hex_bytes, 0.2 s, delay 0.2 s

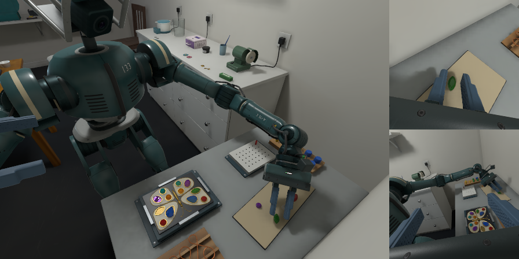R -261 213 221, 80 19 57, 57 6 -82, 110. L 226 502 252, -23 65 -72, -95 1 32, 24. Base. Camera 1339, 0 64 77, 100 0 0

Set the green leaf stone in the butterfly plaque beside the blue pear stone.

8008008008008008000007DD8018378298017DBD54800800800
